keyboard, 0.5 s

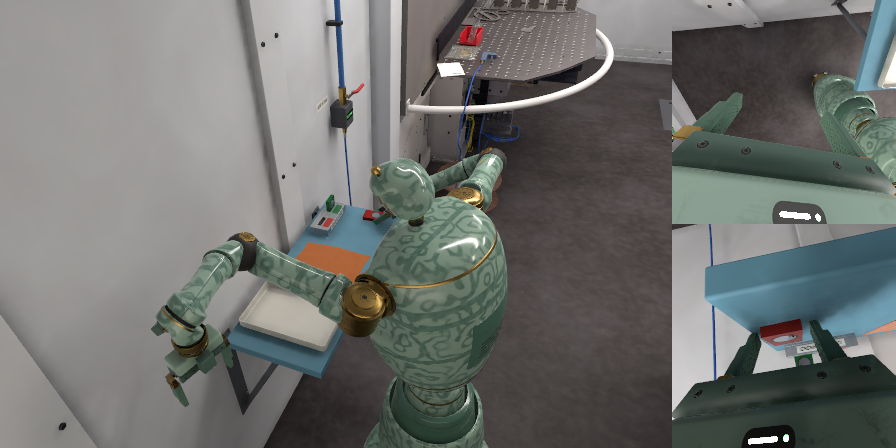R 95 1201 1550, -68 70 23, -32 0 -95, 69. L -336 905 622, 0 100 0, 65 0 76, 110. Base. Camera 2017, -4 62 78, 100 6 0

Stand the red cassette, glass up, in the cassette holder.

R> r3 x29
